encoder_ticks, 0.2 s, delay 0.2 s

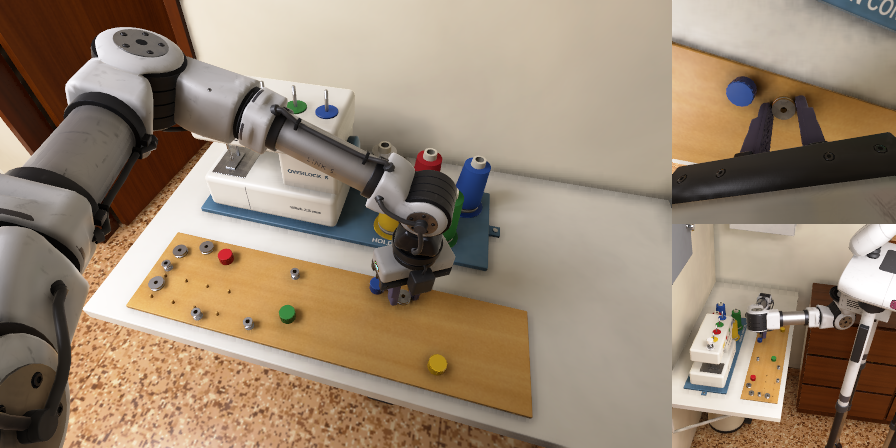R joints -40 91 111 114 -82 -71 -124, 655 -110 22, 0 1 -100, 74 -67 0, 28. Torso joints 657. Base. Camera 324 -201 588, 54 37 -76, 55 -83 -1
1592,3083,3312,3349,1117,1242,642,28,657,0,0,2048

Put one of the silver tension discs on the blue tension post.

1592,3083,3311,3349,1117,1242,642,22,657,0,0,2048
